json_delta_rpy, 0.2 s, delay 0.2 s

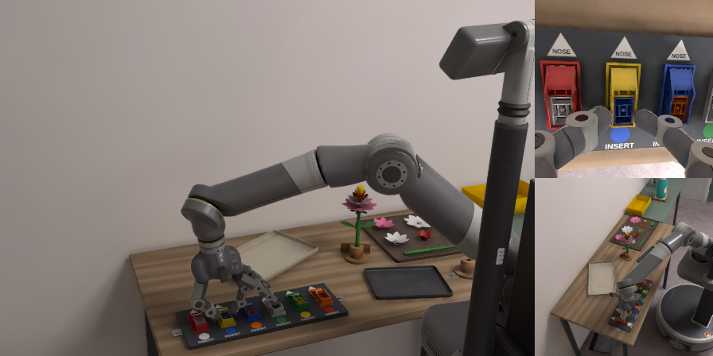R 271 607 50, 8 -14 -99, 15 -98 15, 22, tips 0 -24 175, 30 113 166, 0 21 178, -30 113 166. Camera -927 744 845, 91 -18 -36, -20 -98 0

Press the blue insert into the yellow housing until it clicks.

{"arm": {"position": {"x": 4.8, "y": -14.5, "z": 7.6}, "rotation": {"roll": -1.1, "pitch": 1.1, "yaw": 0.0}, "grip": 0.27, "index": {"index_x": 0.0, "index_y": 3.5, "index_z": -2.9}, "ring": {"ring_x": 0.0, "ring_y": 3.6, "ring_z": -2.6}}}
